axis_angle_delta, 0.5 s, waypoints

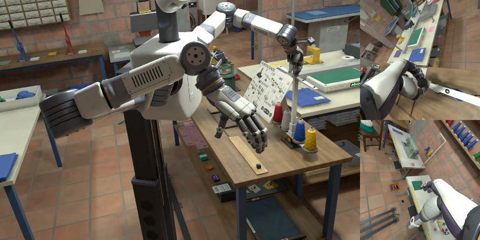R 358 -419 561, 0 -1 -100, 96 -29 0, 96, tips 15 -12 123, 21 106 124, 4 106 125, -13 107 122, -28 104 102. L 491 537 414, 0 0 -100, -33 -94 0, 24, tips 15 -25 124, 24 -65 125, 7 -64 126, -10 -40 66, -22 -39 60. Base. Camera 471 -1135 976, -31 84 -44, 95 30 -10

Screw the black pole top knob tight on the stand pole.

right position: 0.0 0.0 0.0; thumb: 0.0 0.0 0.0
left position: 0.0 0.0 -0.1; rotation: -0.01 0.00 -1.00 36.2; gripper: 0.6; thumb: 0.0 -1.3 -0.3; index: -0.1 0.7 -0.1; middle: -0.1 0.5 -0.3; ring: 0.0 0.0 -0.5; little: 0.2 0.0 -0.5
base: 0.0 0.0 0.0
